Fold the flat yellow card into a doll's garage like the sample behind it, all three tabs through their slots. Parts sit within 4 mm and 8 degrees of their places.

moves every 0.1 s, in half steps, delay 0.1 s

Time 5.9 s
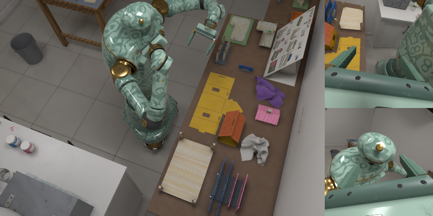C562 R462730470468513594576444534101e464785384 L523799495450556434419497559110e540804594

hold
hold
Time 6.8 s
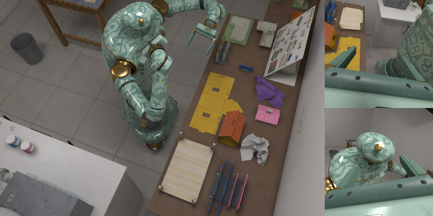C562 R462730470469513594576444533101e464785384 L523799495450556434419497559110e540804594

hold
R545512512496516511500
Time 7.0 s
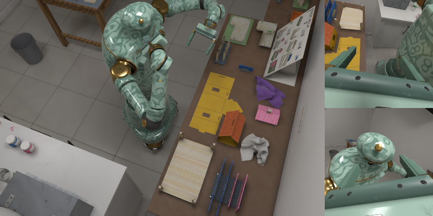C562 R462730470469513594576444533101e463785384 L523799495450556434419497559110e540804594

R592526521494530524500
R615538522495536528500e485504492
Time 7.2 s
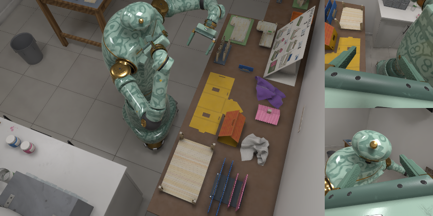C562 R471732472477513597583451526101e463785384 L523799495450556434419497559110e540804594

R614544518495536528500
R610552513494536527500
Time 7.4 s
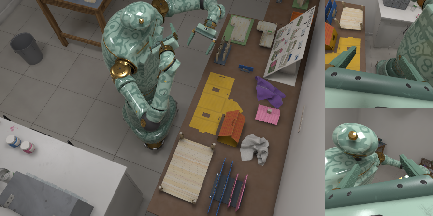C562 R483737474488512599590460516101e461786383 L523799495450556434419497559110e540804594

R606558509492536528500
R603564506491536526500
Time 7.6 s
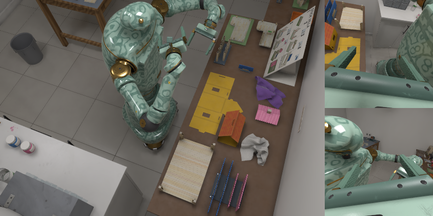C562 R494743475499514599595470505101e461787383 L523799495450556434419497559110e540804594

R599570501491534523500
R595576497491534523500
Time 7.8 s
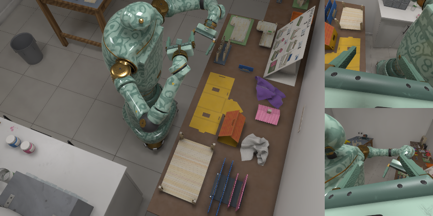C562 R502748475507516598597476497101e460787383 L523799495450556434419497559110e540804594

R593580494491534523500
R587584491490534522500
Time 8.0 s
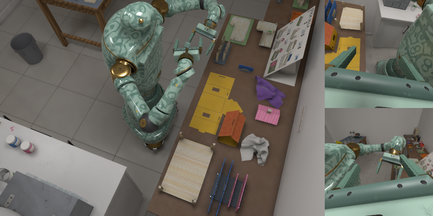C562 R514758474519521596598486484101e460789382 L523799495450556434419497559110e540804594

R582590487488532523500
R576594484487532522500
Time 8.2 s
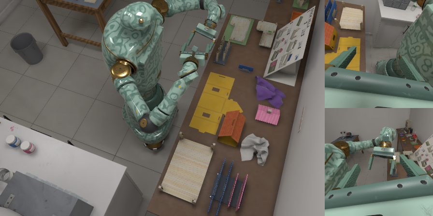C562 R523767473527526593596493474101e460789382 L523799495450556434419497559110e540804594

R569596482489532520497e495500497
R564600479487532519500
